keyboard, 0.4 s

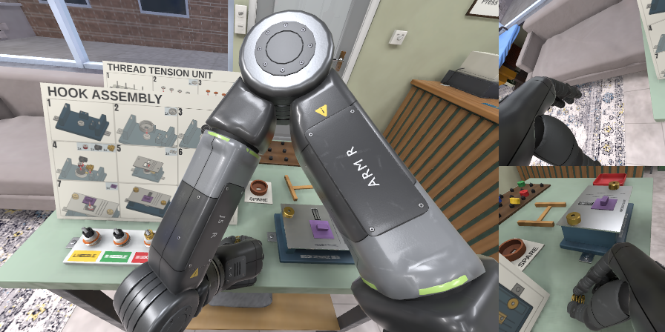R 11 398 213, -4 73 68, 100 0 6, 4, tips 15 30 125, 16 53 126, 7 43 71, -10 40 63, -22 39 57. L -488 103 37, 0 100 0, 48 0 -88, 96, tips 15 12 123, 21 -106 124, 4 -106 125, -13 -107 122, -28 -104 102. Base. Head -29 32. Camera 415, 5 64 76, 100 -8 0

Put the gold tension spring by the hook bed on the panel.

R> x4 thumb 0 -3 2 index -1 2 2 middle 0 0 -2 ring 0 0 -1 little 1 1 -1
